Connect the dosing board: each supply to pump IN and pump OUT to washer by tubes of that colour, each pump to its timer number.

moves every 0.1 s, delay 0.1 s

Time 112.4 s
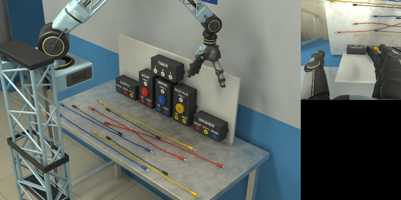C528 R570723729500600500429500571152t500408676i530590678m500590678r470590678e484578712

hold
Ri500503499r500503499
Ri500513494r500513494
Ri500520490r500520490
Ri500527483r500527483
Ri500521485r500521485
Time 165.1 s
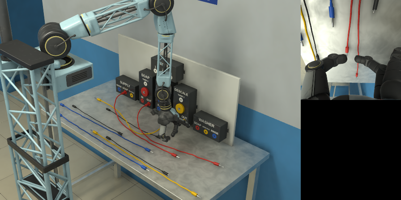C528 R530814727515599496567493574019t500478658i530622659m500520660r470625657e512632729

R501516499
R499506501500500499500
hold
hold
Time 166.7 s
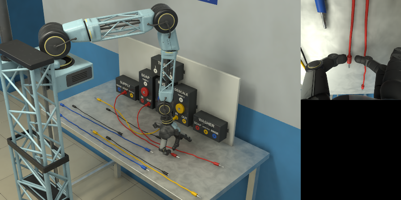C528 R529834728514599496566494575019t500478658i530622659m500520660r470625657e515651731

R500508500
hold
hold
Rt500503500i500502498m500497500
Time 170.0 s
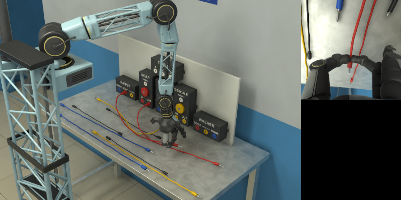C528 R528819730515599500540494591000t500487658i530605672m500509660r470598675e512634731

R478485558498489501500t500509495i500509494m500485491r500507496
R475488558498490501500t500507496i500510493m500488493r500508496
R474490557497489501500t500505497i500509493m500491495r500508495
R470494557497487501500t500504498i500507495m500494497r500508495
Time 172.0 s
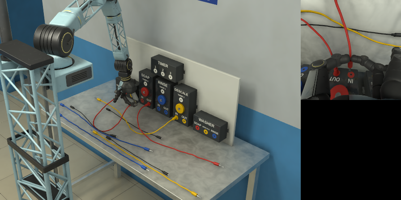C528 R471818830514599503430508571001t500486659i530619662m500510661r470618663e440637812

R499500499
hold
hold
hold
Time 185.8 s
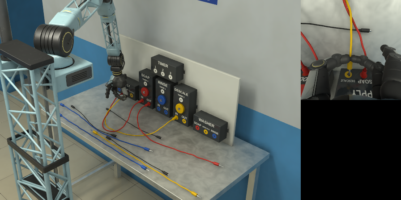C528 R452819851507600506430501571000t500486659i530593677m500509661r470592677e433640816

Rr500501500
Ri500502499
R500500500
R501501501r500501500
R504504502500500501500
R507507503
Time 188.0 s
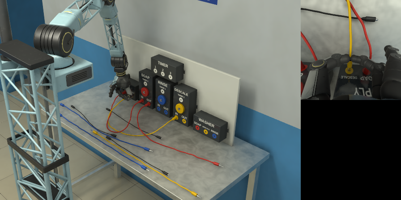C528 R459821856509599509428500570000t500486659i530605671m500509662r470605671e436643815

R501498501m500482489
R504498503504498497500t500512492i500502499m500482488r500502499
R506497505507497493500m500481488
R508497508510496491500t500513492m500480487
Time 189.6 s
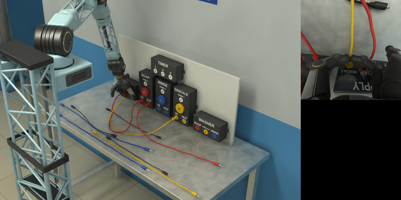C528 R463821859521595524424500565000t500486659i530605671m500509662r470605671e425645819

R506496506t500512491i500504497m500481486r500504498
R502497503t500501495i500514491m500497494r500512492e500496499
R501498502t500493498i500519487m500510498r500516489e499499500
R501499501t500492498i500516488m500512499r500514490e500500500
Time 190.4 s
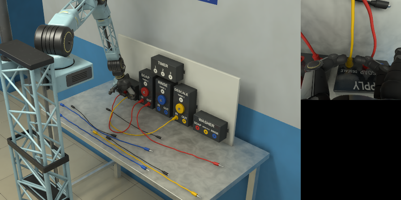C528 R463821859521594526424500564021t500476657i530625657m500521660r470624657e424644819

R489483487m500499500e491482499
R487484485t500502500e489482499
R488487486e492483498
R491490489t500501500e495487498
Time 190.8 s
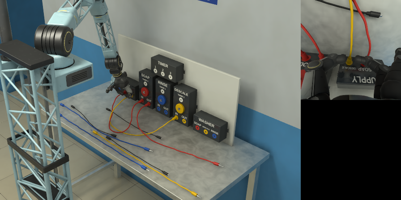C528 R458814854521594526423500564020t500477658i530624657m500520660r470625657e420636818

R495494493e496492499
Re497497500
hold
hold
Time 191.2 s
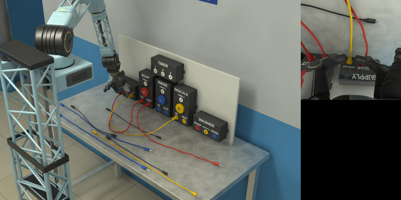C528 R456812852521594526423500564019t500478658i530624657m500520660r470625657e419635818

hold
R500498500500495500500
R500497500500489500500
R501496499500483500500
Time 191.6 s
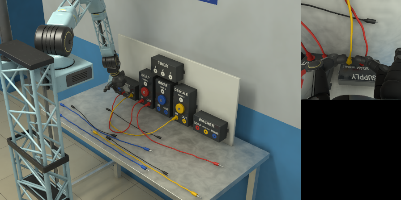C528 R456812852520594527420500560019t500478658i530624657m500520660r470625657e421634817

R499495499500479500500
R485496501499478501500
R469498503498479502500
R452501505498481502500
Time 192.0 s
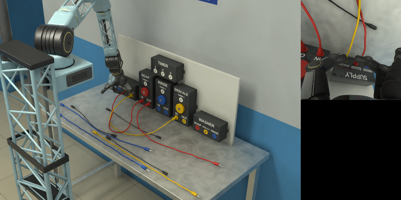C528 R452810852511595530406500534019t500478658i530624657m500520660r470625657e428631815

R443502506497483502500e480499505
R438503506497484502500e475500506
R439503506496485502500e474500506
R438503505496483502500e475501505
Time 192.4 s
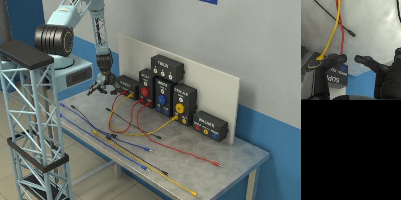C528 R431811854503596528401499512019t500478658i530624657m500520660r470625657e420631817

R439502506496481501500e477501504
R439502507496479501500
R439501507496478501500
R438501506496476501500
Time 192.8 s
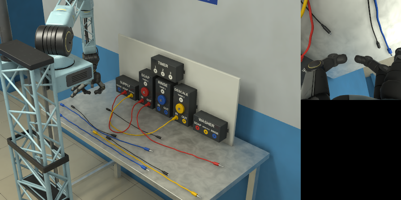C528 R405812856495597522401498485019t500478658i530624657m500520660r470625657e409631819

R439500507496474500500
R439500507496473500500
R440500507496473500500
R444503506497475501500
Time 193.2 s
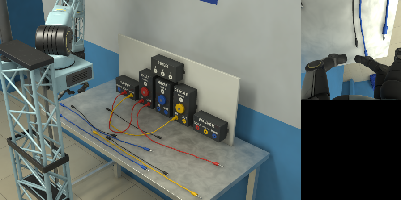C528 R375813859488599512416496446019t500478658i530624657m500520660r470625657e401635821

R452506505497478501500
R471514503498487500500
R489521501499495500500
R498516499500499501500
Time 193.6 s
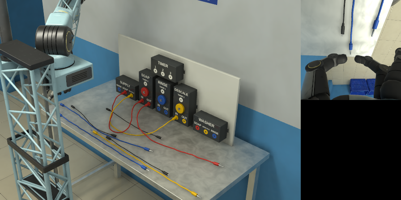C528 R359815861486599505433494426019t500478658i530624657m500520660r470625657e400642822

hold
hold
hold
hold
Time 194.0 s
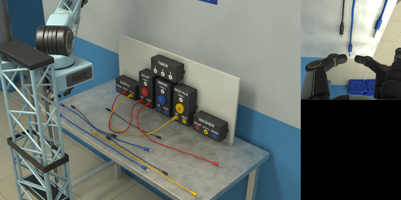C528 R358819861485599504434493426019t500478658i530624657m500520660r470625657e401646823

hold
hold
hold
hold
R502510498
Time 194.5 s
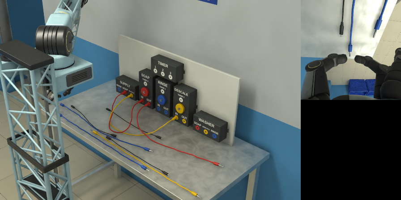C528 R358820861485599504433493426019t500478658i530624657m500520660r470625657e401646823

R503520495
R504527494
R503527495
R502524495
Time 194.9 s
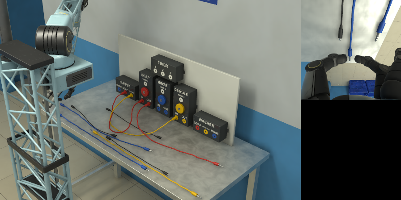C528 R360828859485599504433493426019t500478658i530624657m500520660r470625657e400654824

R501519497
R501515499
R501513499
R501507500
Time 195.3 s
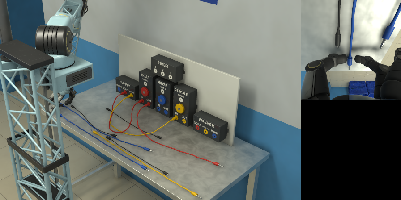C528 R360836858485599504433493426019t500478658i530624657m500520660r470625657e399661824

hold
R500501499
Rt500501500m500499500
Rt500504500m500495500
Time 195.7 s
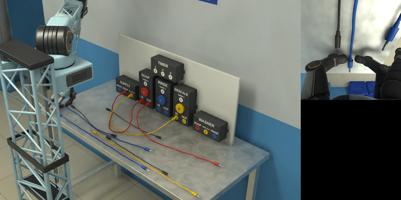C528 R360837858486599505433494426018t500478657i530624657m500520660r470625657e399661824

hold
Rm500495500
Rt500503501m500495500
Rt500503501m500495500
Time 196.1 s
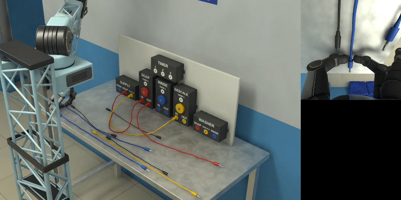C528 R360837858486599505433494426010t500482657i530624657m500515660r470625657e399661824

Rt500503501m500495500
Rt500504500m500495500
Rt500503498i500498502m500493496r500499501
Rt500508496i500493506m500486492r500495504
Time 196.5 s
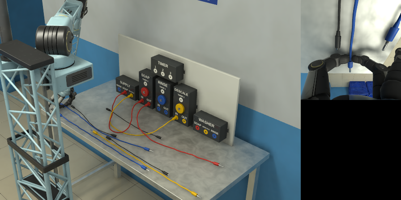C528 R360837858486599505433494426003t500484658i530624657m500511661r470625657e399661824

R500500499t500512493i500493506m500481488r500491507
R500491500i500492506r500492506
R500481500t500510495i500492506m500484491r500492506
R500476501t500506497i500492506m500489494r500492505
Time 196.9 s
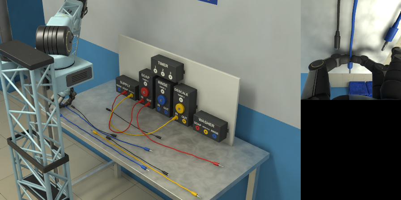C528 R360835858485599504433494426000t500486657i530616664m500509660r470616664e399658824

R500478500t500505498i500492505m500491496r500492505
R500487500i500492505m500491495r500492505
R500495500i500492505r500492505
Ri500492505r500492505
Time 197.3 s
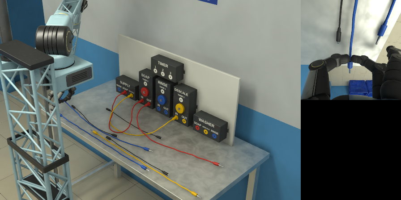C528 R360828858485599505433494426001t500485658i530606670m500510660r470606670e400652823

Ri500492504r500491504
hold
Rr500495502
R500499500500501500500t500507496i500498501m500489493r500499501
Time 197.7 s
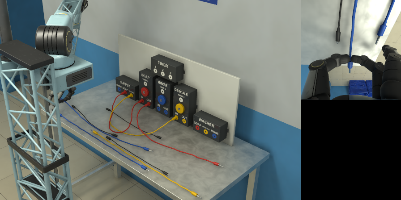C528 R360828858485599504433493426001t500485658i530597675m500510660r470596675e400652823

R500496500500505500500t500510494i500499500m500484490r500501500
R500491499500510500500t500511494m500483489r500501500
R500485499500516500500t500512493i500499500m500481488r500499500
R502481501500520500500t500514492m500478486
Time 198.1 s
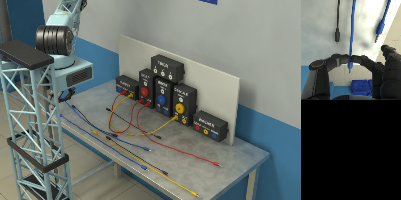C528 R360826858486599505428493431000t500486658i530596676m500509660r470596676e398650823

R513481507499522499500t500515490m500475482
R526482514499523499500t500516489m500474481
R540485521500521499500t500514491i500502499m500477484r500502499
R549488526500519499500t500512493i500505498m500480487r500505498
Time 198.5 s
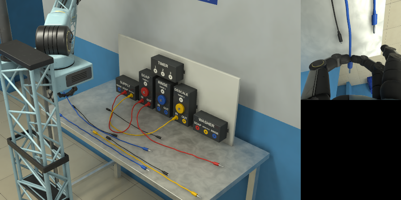C528 R367818862489599510408494460000t500486657i530595676m500509660r470595676e397640822

R553490528499518498500t500510495i500508497m500483490r500508496
R553490526499519498500t500508496i500509496m500487493r500509496
R553492521499522498500t500506497i500508496m500490495r500509495e519498498
R553495515499526498500t500504498i500507495m500494497r500508495e514499498
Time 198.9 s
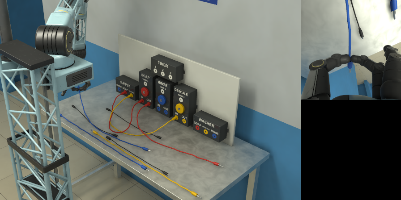C528 R389813874494599511401495488000t500486658i530605672m500509661r470604672e409639821

R548499506499528499500i500508495r500508495e509500499
R543502497499528499500i500508495r500508495
R538505490499528498500i500506496r500506496
R534507486499528498500i500504496r500504497
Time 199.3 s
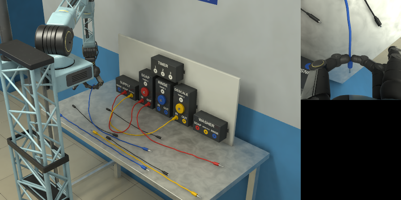C528 R409813875500599510404497528001t500486659i530615665m500510661r470614666e412639821

R531507485499527499500i500505496
R530507486499525499500
R528507490498521499500
R523506497499516499500
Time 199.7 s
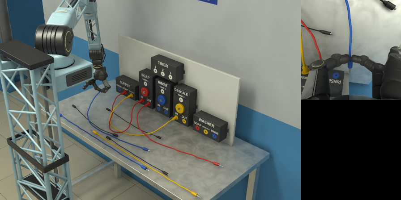C528 R423817869504600508422499562001t500486659i530619662m500510661r470617663e413641821

R521505505499509499500
R517505511
R511503509r500501499
hold
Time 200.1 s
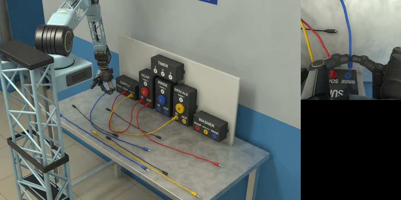C528 R431819872506600506430500571001t500486659i530621661m500510661r470617663e416645821

Ri500499501r500499501
R499499500
Rr500498502
Rr500498501
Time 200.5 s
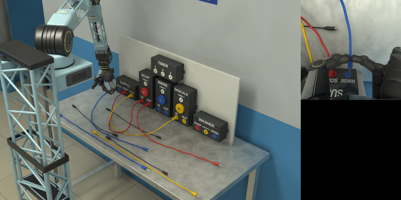C528 R431819872506600506429500571001t500486659i530620661m500510661r470617664e416645821

hold
hold
R506501502500502500500
R511503504500504500500
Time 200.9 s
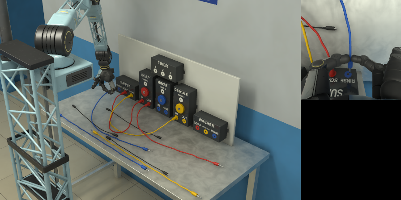C528 R431819872506600506430500571001t500486659i530620661m500510661r470615665e416645821

R512505506
R509506506
R506505506501500500500
R505505505
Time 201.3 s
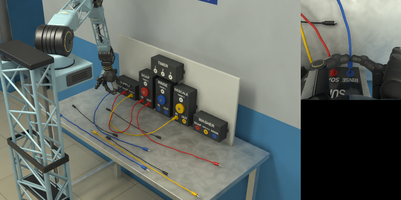C528 R436821875506600506432500573001t500486659i530620661m500510661r470615665e419648821

R504503504
R503501503
R502499502501500499500
R501498501502500498500
